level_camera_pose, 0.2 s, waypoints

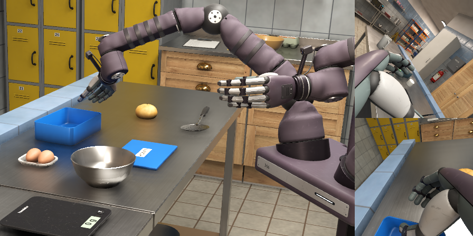R -298 535 2028, -65 72 25, 35 0 94, 46, tips 15 12 139, 21 73 140, 4 73 141, -12 73 136, -27 76 121. L 148 316 1397, -93 11 36, 37 9 93, 114, tips 15 24 137, 21 -109 141, 4 -109 141, -13 -110 136, -28 -111 118. Camera 649, 1 28 96, 100 -5 0
R425634757435572525535500594046t500500500i500500500m500500500r500500500l500500500 L537579599407511536537509593114t500500500i500500500m500500500r500500500l500500500

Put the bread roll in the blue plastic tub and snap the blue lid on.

R426638757435572525535500594045 L537579599407511536536509593114
